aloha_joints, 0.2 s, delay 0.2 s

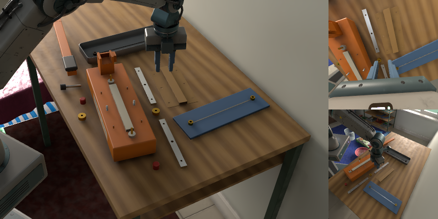R joints 48 36 32 89 -21 61 -49, 557 -259 147, 1 0 -100, 63 -78 0, 27. Torso joints 450. Base. Camera -327 -757 909, 64 36 -68, 52 -86 4
[0.840, 0.627, 0.559, 1.553, -0.373, 1.059, -0.860, 0.24, 0.450, 0.000, 0.000, 0.000]

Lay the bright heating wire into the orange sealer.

[0.984, 0.707, 0.551, 1.434, -0.406, 1.100, -1.042, 0.24, 0.450, 0.000, 0.000, 0.000]
